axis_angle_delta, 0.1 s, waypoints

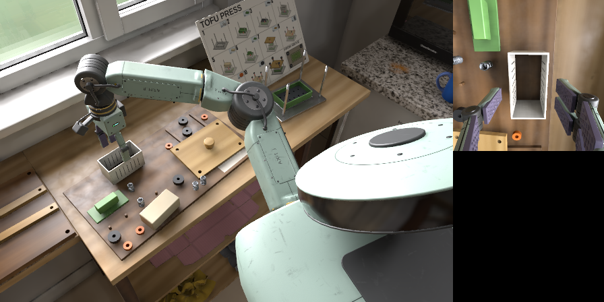R 715 290 101, 0 0 -100, 94 35 0, 73. Base. Camera -9 295 864, 59 -27 -76, -41 -91 1

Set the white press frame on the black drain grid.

position: 0.0 0.0 -0.2; rotation: -0.55 -0.43 0.71 0.7
base: 0.0 0.0 0.0
